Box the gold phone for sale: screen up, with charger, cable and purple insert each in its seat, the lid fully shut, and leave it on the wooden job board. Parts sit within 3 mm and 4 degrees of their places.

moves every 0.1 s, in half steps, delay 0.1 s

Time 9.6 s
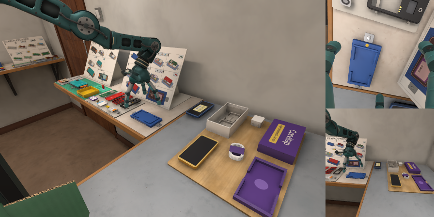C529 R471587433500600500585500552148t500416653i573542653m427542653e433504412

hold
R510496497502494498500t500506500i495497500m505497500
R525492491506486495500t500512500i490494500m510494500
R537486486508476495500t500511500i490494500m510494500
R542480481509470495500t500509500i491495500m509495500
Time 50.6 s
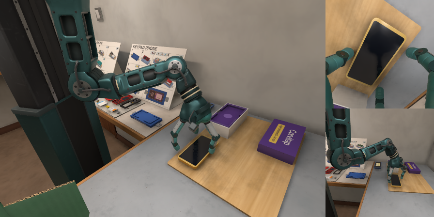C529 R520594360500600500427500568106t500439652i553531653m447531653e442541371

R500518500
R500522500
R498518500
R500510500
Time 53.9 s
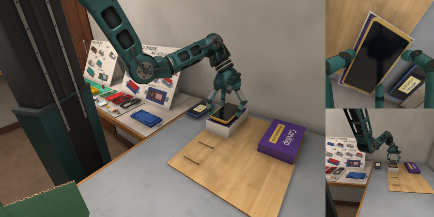C529 R555586397499600499427500569090t500443652i545526652m455526652e481535384

R502496504i497491499m504491499
Ri497491500m504491500
Ri496491500m504491500
R500502500i496491500m504491500
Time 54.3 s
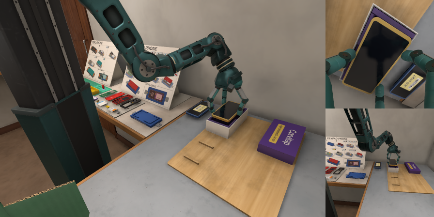C529 R556585399500600500427500569090t500443652i545526652m455526652e483534385

R500508500i496491499m504491499
R500514500t500510500i497494500m503494500
R498510500500500498500t500503500i499498500m501498500
Rt500499500i501500500m499500500
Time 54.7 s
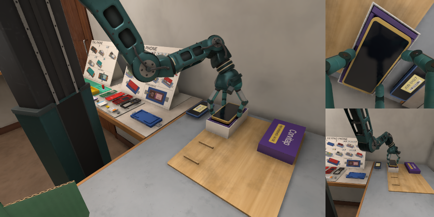C529 R556588399500600500427500569091t500443653i545526652m455526653e483534385

Rt500499500i501501500m499501500
Rt500499500i502501500m498501500
Rt500498500i503502500m497502500
Rt500498500i503502500
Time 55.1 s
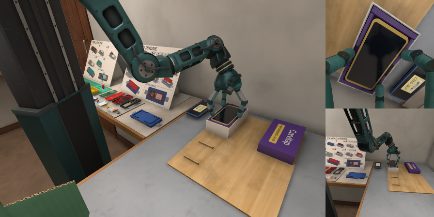C529 R556588399500600500427500569094t500440653i546527652m454527653e482535385

Rt500501500i503502500m497502500
hold
Rm498501500
Rm499500500
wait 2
R500488500
R502480498t500498500i502501500m498501500
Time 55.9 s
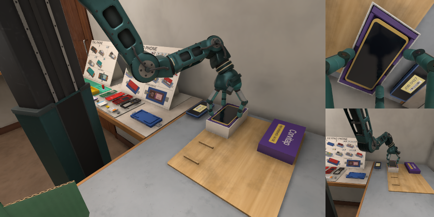C529 R555587399500600500427500569098t500441653i549528652m451528653e482535385

R513484487t500493500i508505500m492505500
R525494473t500488500i513507500m487507500
R541500455t500485500i516509500m484509500
R554500442500498500500t500488500i512507500m488507500
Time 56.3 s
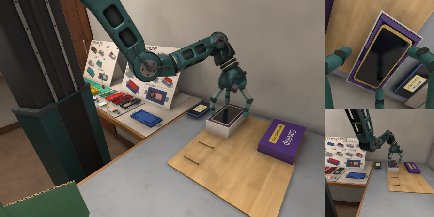C529 R559585395500600500427500569118t500432653i558533653m442534653e484534384

R561500435t500490500
R561498435
R559498435t500498500
R559498435t500501500
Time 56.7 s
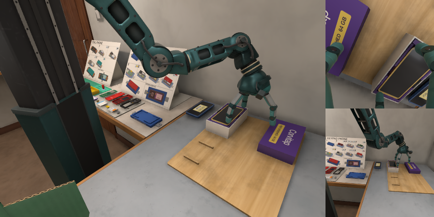C529 R573585380500600500427500568141t500420653i567539653m432539653e493530380

R557500437
R556502439
R543516453
R529526469
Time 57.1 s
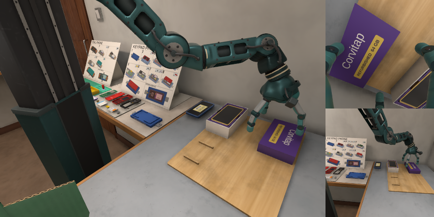C529 R585585367500600500427500568140t500421653i568539653m432539653e505522375

R513520487
hold
hold
hold
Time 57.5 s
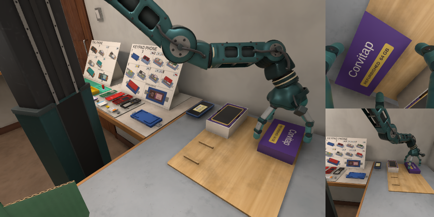C529 R587589364500600500427500568140t500421653i568539653m432539653e510518373

R500514502
R500526502
R500528502
R500524500
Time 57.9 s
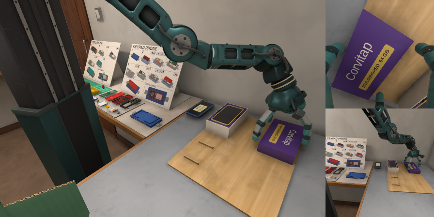C529 R587592364500600500427500568140t500421653i568539653m432539653e510518374

R500518500
R500510500
R500504500
hold
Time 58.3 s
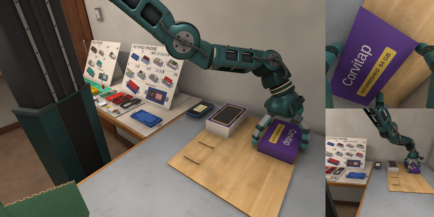C529 R587596364500600500427500568140t500421653i568539653m432539653e512516374

hold
Rt500503500i498499500m502499500
Rt500508500i493496500m507496500
Rt500512500i490494500m510494500
Rt500501501i498499501m502499501
Rt500504502i495497502m504497502
Rt500509503i491495503m509495503
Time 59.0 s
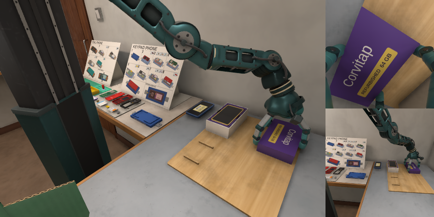C529 R587596364500600500427500568129t500426652i562536652m438536653e512516374

hold
Rt500511501i491494501m510494501
Rt500512501m508494501
Rt500511501m508494501
Rt500510501i493495501m507495501
Ri494495501m507494501
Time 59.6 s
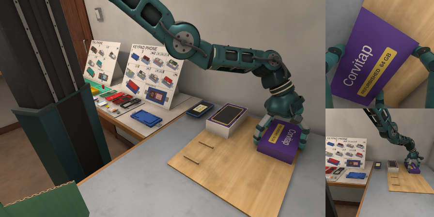C529 R587596364500600500427500568124t500426653i559534654m440534654e512516374

R500490500i494494501m506494501
R498474500i494494501m506494501
R489450511i494494501m506494501
R477432527i494494501m505493501
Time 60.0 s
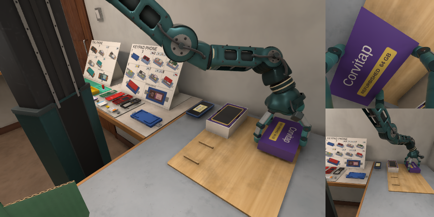C529 R587592365500600500427500568124t500426653i559534654m441534654e510518374

R459444543i495493501m505493501
R444468557i495493501m505493501
R439488563i495493501m505493501
R441496563500500502500t500511502i495493501m505492501
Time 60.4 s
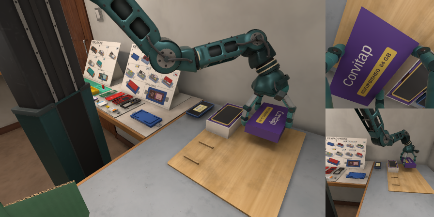C529 R577582375501600500427501568124t500426653i559534654m441534654e500526377

R442500561i495493501m504492501
R446502558i496493501m504492501
R457502545i496493501m504492501
R471500529i496493500m504492500
